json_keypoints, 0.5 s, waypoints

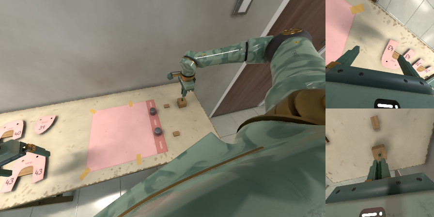R 430 -394 113, 3 -5 -100, 94 -33 4, 10. L 458 338 139, 0 0 -100, 0 100 0, 110. Base. Head -33 54. Camera 115 -40 599, 49 -32 -81, -55 -84 0
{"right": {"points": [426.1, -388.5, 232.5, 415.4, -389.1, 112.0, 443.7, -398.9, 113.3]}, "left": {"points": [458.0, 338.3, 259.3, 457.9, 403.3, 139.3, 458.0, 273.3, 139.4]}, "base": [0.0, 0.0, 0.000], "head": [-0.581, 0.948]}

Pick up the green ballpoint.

{"right": {"points": [479.9, -322.2, 245.4, 472.7, -322.0, 125.2, 491.6, -328.4, 125.7]}, "left": {"points": [458.1, 338.4, 259.2, 458.0, 403.4, 139.2, 458.1, 273.4, 139.3]}, "base": [0.0, 0.1, 0.000]}
